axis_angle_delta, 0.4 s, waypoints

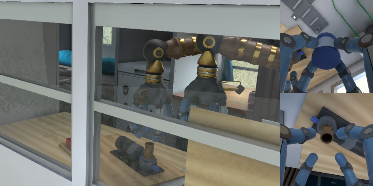R 776 -72 150, 0 -1 -100, -36 -93 1, 62, tips 0 -41 179, 40 0 179, 0 41 179, -41 0 179. L 750 125 199, 0 -1 -100, -21 98 -1, 49, tips 0 34 178, 34 0 178, 0 -35 178, -34 0 178. Base. Camera 1548 743 538, -64 -73 -22, -76 65 5

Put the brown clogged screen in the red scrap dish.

right position: 0.0 0.0 -0.8; rotation: 0.51 -0.15 0.85 0.6; gripper: 5.6; thumb: 0.0 0.5 0.0; index: -0.3 0.0 0.0; middle: 0.0 -0.3 0.0; ring: 0.3 0.0 0.0
left position: -0.1 0.1 0.0; rotation: 0.47 0.36 0.80 0.2; gripper: 3.4; thumb: 0.0 -1.3 -0.6; index: -2.1 -0.1 -1.0; middle: 0.1 1.9 -0.8; ring: 1.9 0.0 -0.8
base: 0.0 0.0 0.0
